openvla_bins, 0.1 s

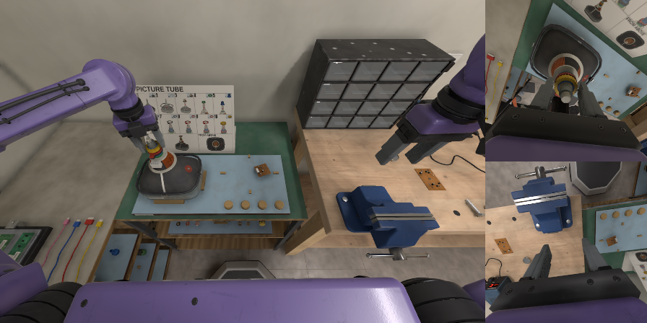R 344 -11 383, 0 58 81, -100 4 -3, 60. L -284 -53 545, 0 58 81, 93 -29 21, 48. Base. Camera 1402, 0 -58 -81

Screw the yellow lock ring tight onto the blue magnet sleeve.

128 128 128 128 128 128 162 128 128 129 126 104 95 131 128 128 128
